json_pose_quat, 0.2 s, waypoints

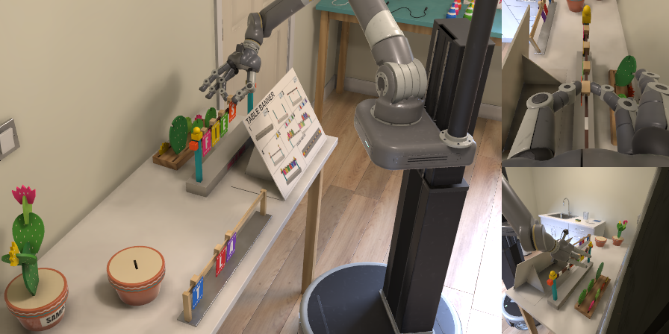R 517 -323 1035, 41 65 -64, 85 -53 1, 9, tips 0 -17 175, 30 95 176, 0 16 177, -30 94 176. Base. Camera 663 1531 2001, -9 -82 -56, -99 11 1
{"arm": {"position": [0.517, -0.323, 1.035], "rotation": [0.201, -0.791, -0.441, -0.373], "gripper": 0.009, "thumb": [0.000, -0.017, 0.175], "index": [0.030, 0.095, 0.176], "middle": [0.000, 0.016, 0.177], "ring": [-0.030, 0.094, 0.176]}, "base": [0.000, 0.000, 0.000]}

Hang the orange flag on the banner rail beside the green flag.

{"arm": {"position": [0.521, -0.324, 1.031], "rotation": [0.215, -0.795, -0.435, -0.365], "gripper": 0.000, "thumb": [0.000, 0.000, 0.168], "middle": [0.000, -0.011, 0.164]}}
